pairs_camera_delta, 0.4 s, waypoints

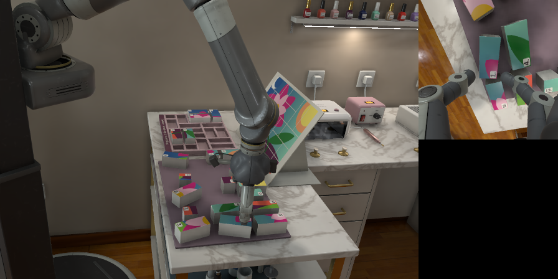R 94 182 1060, -6 89 45, 11 -44 89, 43, tips 0 -34 176, 30 125 157, 0 32 178, -30 125 157. Base. Camera 717, 6 -89 -44

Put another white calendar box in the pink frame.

position x=-1 y=+25 z=+14 rotation rx=-0.1 ry=+0.0 rz=-0.1 grip=-1 thumb thumb_x=+0 thumb_y=+1 thumb_z=+1 index index_x=+0 index_y=+0 index_z=+0 middle middle_x=+0 middle_y=+0 middle_z=+0 ring ring_x=+0 ring_y=+0 ring_z=+0
